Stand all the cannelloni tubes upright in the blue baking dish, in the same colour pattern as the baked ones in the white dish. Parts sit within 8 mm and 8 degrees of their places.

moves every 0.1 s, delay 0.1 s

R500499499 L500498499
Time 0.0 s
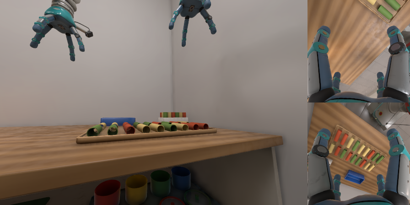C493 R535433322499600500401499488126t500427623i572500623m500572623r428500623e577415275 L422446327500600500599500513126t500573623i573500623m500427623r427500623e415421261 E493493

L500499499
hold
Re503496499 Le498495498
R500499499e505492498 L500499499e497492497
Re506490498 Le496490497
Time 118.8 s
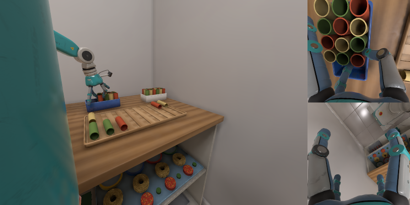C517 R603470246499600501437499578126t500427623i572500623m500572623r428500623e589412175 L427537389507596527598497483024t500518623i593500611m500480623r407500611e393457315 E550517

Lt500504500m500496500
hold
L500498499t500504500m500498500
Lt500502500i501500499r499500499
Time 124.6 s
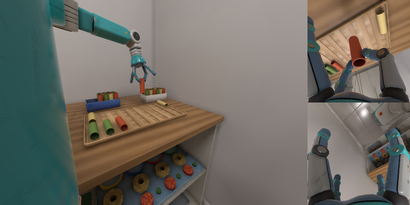C517 R603470246499600500437499578126t500427623i572500623m500572623r428500623e589412175 L481514391523596486552500585024t500517623i593500611m500480623r408500611e421456340 E550517

L440498497500471501500
L441498498500471501500
L442498498500471501500i502500499
L441498497499471501500r500500499e469500470
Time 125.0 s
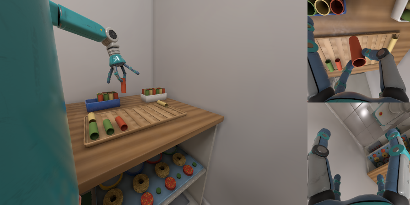C517 R603470246499600500437499578126t500427623i572500623m500572623r428500623e589412175 L455514390525597497509500600024t500517623i593500611m500480623r406500611e404454327 E550517

L441498497500471500500
L441498498500471500500i498500502
L444498498500472501500
L450498498500475501500
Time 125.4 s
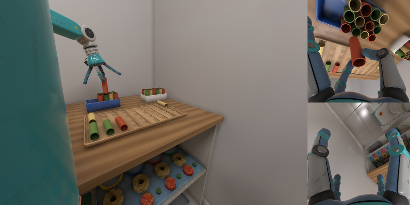C517 R603470246499600500437499578126t500427623i572500623m500572623r428500623e589412175 L429514389524597508465501594024t500517623i594500610m500480623r409500613e394454315 E550517

L463499498500482501500
L476499499500488501500
L489498500500494501500e497503496
L496498500e498504499
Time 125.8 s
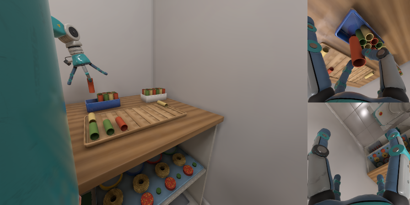C517 R603470246499600500437499578126t500427623i572500623m500572623r428500623e589412175 L414514389520597514443500582024t500517623i593500611m500480623r409500613e391453311 E550517

Le500501500
hold
hold
hold
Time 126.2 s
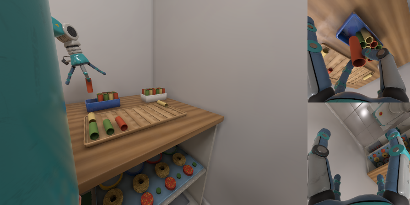C517 R603470246499600500437499578126t500427623i572500623m500572623r428500623e589412175 L414513389520597514443500582024t500517623i593500611m500480623r409500613e391453311 E550517

hold
L501509500500500499500
L502520502501499499500
L502527502
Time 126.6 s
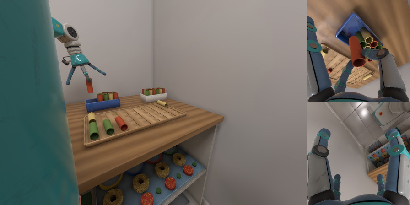C517 R603470246499600501437499578126t500427623i572500623m500572623r428500623e589412175 L414516389520597514443500582024t500517623i593500611m500480623r409500613e392454312 E550517

L502530501
L503529501
L504526502
L504523502
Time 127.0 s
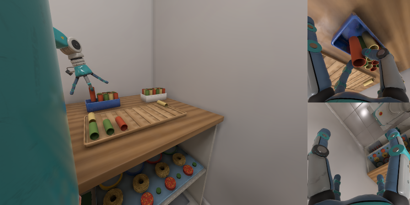C517 R603470246499600501437499578126t500427623i572500623m500572623r428500623e589412175 L416530390520597515442500582024t500517623i593500611m500480623r409500613e394455315 E550517

L503519502e504506509
L502514502
L501508501500500499500t500499500r497500497
L500503500t500499500m500501500r499500499
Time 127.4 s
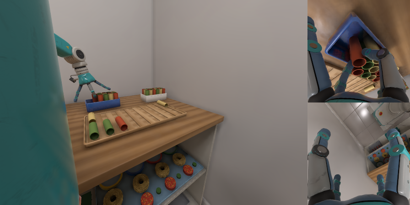C517 R603470246499600500437499578126t500427623i572500623m500572623r428500623e589412175 L417538391520597515442500582024t500517623i593500611m500480623r409500613e395456318 E550517

Lt500501500m500499500r499500500
Lt500502500m500497500
Lt500504500m500496500
hold
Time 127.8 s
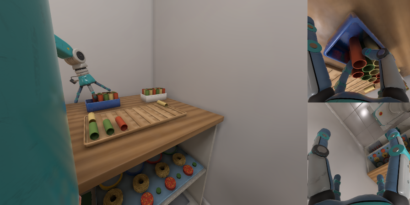C517 R603470246499600501437499578126t500427623i572500623m500572623r428500623e589412175 L417538391521597515442500582026t500519623i593500611m500479623r410500614e395456318 E550517

Lt500504500i502500499m500499500r497500498
Li503500498r496500497
Lr496500496
hold
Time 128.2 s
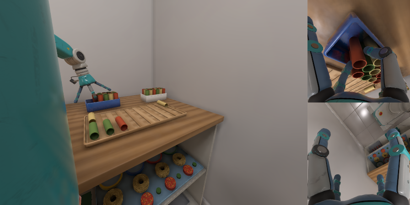C517 R603470246499600500437499578126t500427623i572500623m500572623r428500623e589412175 L417538391521597515442500582033t500523623i595500610m500477623r406500611e395456318 E550517

Li501500499r498500498
Li501500499
hold
L500497499
L500490499r497500497
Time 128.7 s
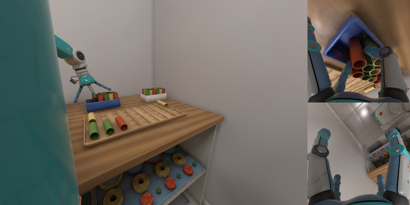C517 R603470246499600500437499578126t500427623i572500623m500572623r428500623e589412175 L417538391521597515442500582033t500523623i596500609m500477623r406500611e395456318 E550517

L500480499r497500497
L504467500500502501500
L512460500500506502500r498500498
L533476500501515503500
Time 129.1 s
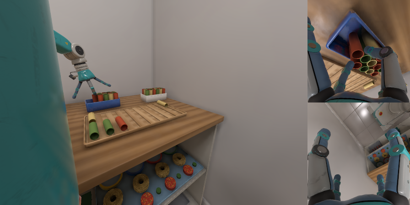C517 R603470246499600500437499578126t500427623i572500623m500572623r428500623e589412175 L419528391520597514444499583033t500523623i596500609m500477623r406500611e394454316 E550517

L553497500501524505500
L564506501501528506500r498500498
L565508500501528506500
L563508500502528506500r498500498
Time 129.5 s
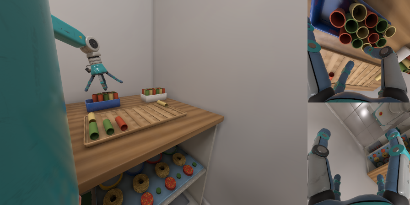C517 R603470247499600500437499578126t500427623i572500623m500572623r428500623e589412175 L442526391517598509477495597033t500523623i596500609m500477623r407500612e403454326 E550517

L562507500502528506500
L564507500501528506500r498500498
L564508500501528506500r498500498e544504529
L563508500502528506500r498500498
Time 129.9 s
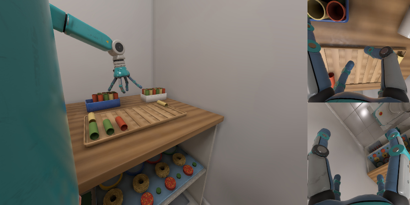C517 R603470246499600501437499578126t500427623i572500623m500572623r428500623e589412175 L470530391510599504520493598033t500523623i596500609m500477623r408500613e420457339 E550517

L563506500502528506500
L562508499501527506500
L563508499501528506500
L560508499502527506500
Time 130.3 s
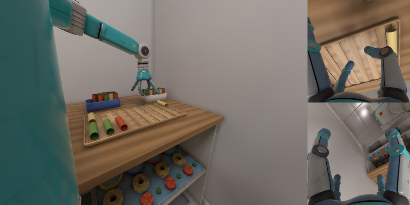C517 R603470246499600501437499578126t500427623i572500623m500572623r428500623e589412175 L498534391502600503560496580033t500523623i596500609m500477623r410500614e445460348 E550517

L554507499502524505500
L541505499501518504500
L526502500501511502500
L512500500501506500500
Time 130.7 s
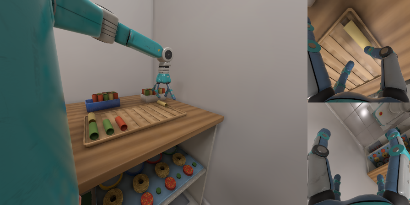C517 R603470246499600501437499578126t500427623i572500623m500572623r428500623e589412175 L519537391496600505582500557033t500523623i596500609m500477623r410500614e463465349 E550517

hold
hold
hold
hold
L499505500
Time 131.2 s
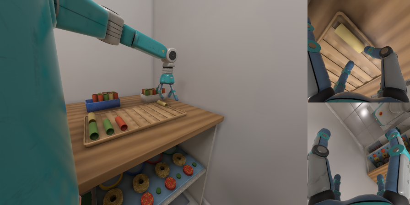C517 R603470246499600500437499578126t500427623i572500623m500572623r428500623e589412175 L521538391497600506584500554033t500523623i596500609m500477623r410500614e464465349 E550517

L498514501
L498522502
L498525501t500495500m500504500r494500495e506511501
L499521500e507509501
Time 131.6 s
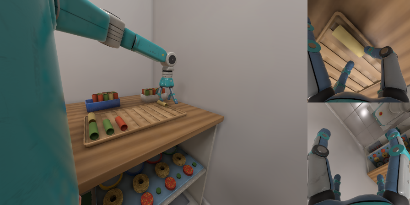C517 R603470246499600500437499578126t500427623i572500623m500572623r428500623e589412175 L520545392497600506584500554033t500523623i596500609m500477623r410500614e466470350 E550517

L500514500500500500500t500494500m500504500
L499507499t500494500m500505500
Lt500499500m500502500
Lt500500499i499500501
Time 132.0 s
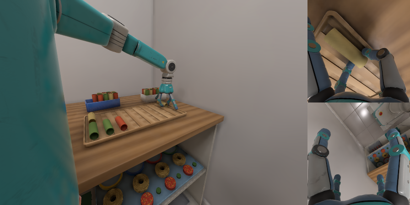C517 R603470246499600500437499578126t500427623i572500623m500572623r428500623e589412175 L520551392496600506584500554023t500517624i596500609m500481623r404500609e467471350 E550517

Lt500499499i498500501m500501499r501500500
Li498500502r501500501
L500498500
L499491501502500502500i499500501r501500501
L498483503505500503500i499500501
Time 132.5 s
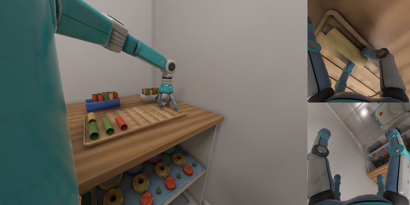C517 R603470246499600500437499578126t500427623i572500623m500572623r428500623e589412175 L520550392496600506584500554024t500518623i595500610m500481623r405500609e467471350 E550517

L496473505506500503500t500499499r501500500
L493467507506500504500r501500500
L493464508506500504500i500500499
L494462508505500503500
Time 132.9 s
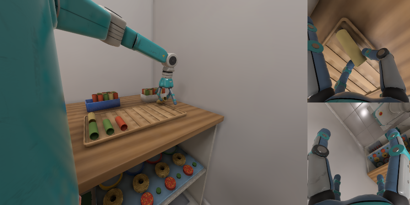C517 R603470246499600500437499578126t500427623i572500623m500572623r428500623e589412175 L518539395491598515584500553024t500518623i594500611m500480623r407500611e465463349 E550517

L493457504503500502500
L489453500501502501500
L472458496500506500500r499500500
L454468493500510500500m500502499
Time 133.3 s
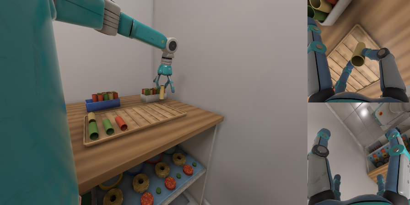C517 R603470246499600500437499578126t500427623i572500623m500572623r428500623e589412175 L514520396489598519586500551024t500518623i591500613m500480623r407500611e457455348 E550517

L442482491501512500500r500500501
L439492490501513500500
L438497489500513500500r501500500
L437498490500513501500
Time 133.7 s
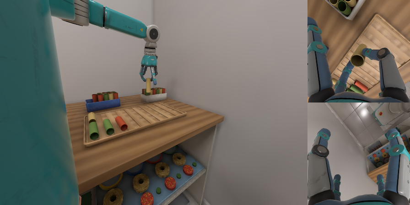C517 R603470246499600500437499578126t500427623i572500623m500572623r428500623e589412175 L489514393493597522594499535024t500518623i591500613m500481623r406500611e429453342 E550517

L436498490500513501500r499500499
L437498490500513500500
L438498490500514500500
L438498490500514501500e456510463
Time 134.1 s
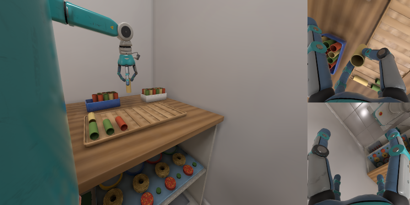C517 R603470246499600500437499578126t500427623i572500623m500572623r428500623e589412175 L462514389497597523599499515024t500518623i591500613m500481623r408500613e405455328 E550517

L437498490501513501500e460513461
L438499490501513500500e465513460
L440498491500513500500e472511463
L447498492500512500500e479510468
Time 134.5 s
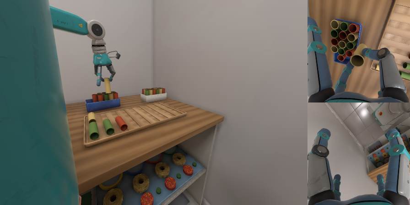C517 R603470246499600500437499578126t500427623i572500623m500572623r428500623e589412175 L434514384502597524600500495024t500518623i591500613m500481623r408500612e389460311 E550517

L461499494500508501500e487507478
L475498496500505501500
L489498499
L496499500
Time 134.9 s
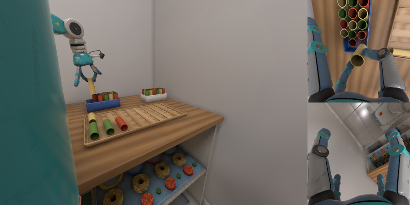C517 R603470246499600500437499578126t500427623i572500623m500572623r428500623e589412175 L419513382504597524599500484024t500518623i591500613m500481623r408500612e385462304 E550517

hold
hold
L501509500
L502520501500501501500
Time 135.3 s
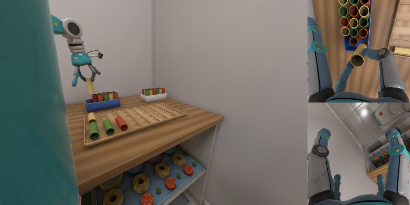C517 R603470246499600500437499578126t500427623i572500623m500572623r428500623e589412175 L419514382504597524599500484024t500518623i591500613m500481623r408500612e385462305 E550517

L501526503
L501529503e502504505
L502528502e502505506
L504525502
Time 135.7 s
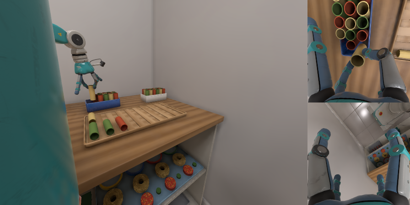C517 R603470246499600500437499578126t500427623i572500623m500572623r428500623e589412175 L420526383503597524598501483024t500518623i591500613m500481623r408500612e387463307 E550517

L505522502
L504520501e506492508
L502514501e505492506
L501508500i503500497
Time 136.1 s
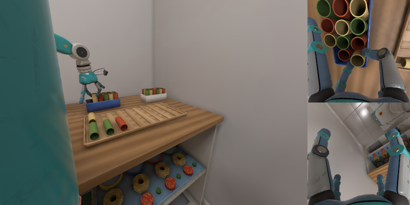C517 R603470246499600500437499578126t500427623i572500623m500572623r428500623e589412175 L422536384503597524598501483024t500518623i591500613m500481623r408500612e389461311 E550517

L500503499t500499500i501500499m500501500r499500499
Lt500501500i501500500m500499500r499500500
Lt500503500m500498500
L500499500t500504500m500496500
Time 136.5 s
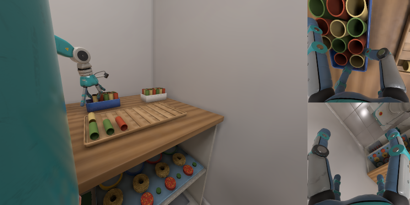C517 R603470246499600501437499578126t500427623i572500623m500572623r428500623e589412175 L422538384503597524598501483025t500518623i590500614m500480623r408500613e389461311 E550517

Lm500497500r499500500
Lt500503500i502500499m500498500r499500499
Li504500497r498500498
Li504500497r498500498
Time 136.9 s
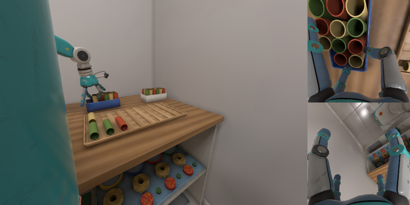C517 R603470246499600501437499578126t500427623i572500623m500572623r428500623e589412175 L422538384503597524598501483032t500522623i592500612m500477623r408500612e389461311 E550517

Li503500497
Lr495500496
Li502500498
hold
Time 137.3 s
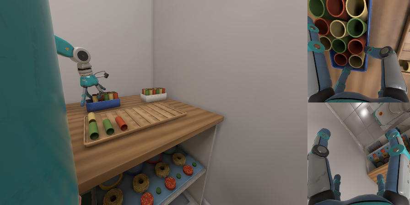C517 R603470246499600500437499578126t500427623i572500623m500572623r428500623e589412175 L422538384503597524598501483033t500523623i593500611m500477623r406500611e389461311 E550517

L499497500i502500498
L499490500r499500499
L500481499
L502468495500498500500i502500498
